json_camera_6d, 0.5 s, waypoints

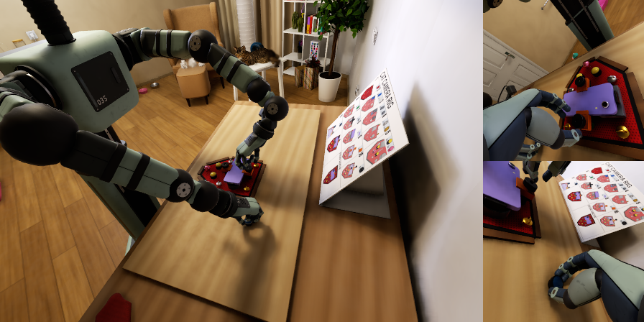R 20 170 652, 11 74 67, 93 -32 20, 17, tips 12 23 104, 20 53 105, 5 54 105, -8 36 47. L 25 7 743, 12 73 67, 92 -34 21, 31, tips 14 -17 105, 20 -61 105, 5 -61 105, -8 -34 56. Base. Camera 590, -11 -74 -66
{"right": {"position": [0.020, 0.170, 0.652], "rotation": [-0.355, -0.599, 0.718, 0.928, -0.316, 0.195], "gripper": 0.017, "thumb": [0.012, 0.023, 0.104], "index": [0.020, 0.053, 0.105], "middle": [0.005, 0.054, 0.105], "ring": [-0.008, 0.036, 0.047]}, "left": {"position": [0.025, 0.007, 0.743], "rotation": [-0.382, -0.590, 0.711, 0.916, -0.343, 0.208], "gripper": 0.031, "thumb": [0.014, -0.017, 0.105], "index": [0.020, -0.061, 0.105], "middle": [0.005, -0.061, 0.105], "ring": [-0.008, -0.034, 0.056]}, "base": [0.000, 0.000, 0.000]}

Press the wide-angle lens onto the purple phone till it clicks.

{"right": {"position": [0.020, 0.168, 0.653], "rotation": [-0.355, -0.598, 0.718, 0.928, -0.316, 0.196], "gripper": 0.003, "thumb": [0.015, 0.047, 0.095], "index": [0.018, 0.040, 0.100], "middle": [0.005, 0.043, 0.100], "ring": [-0.008, 0.036, 0.047]}, "left": {"position": [0.022, 0.004, 0.746], "rotation": [-0.941, -0.137, 0.309, 0.320, -0.661, 0.679], "gripper": 0.030, "thumb": [0.013, -0.018, 0.105], "index": [0.020, -0.062, 0.105], "middle": [0.005, -0.061, 0.105], "ring": [-0.008, -0.034, 0.055]}, "base": [0.000, 0.000, 0.000]}
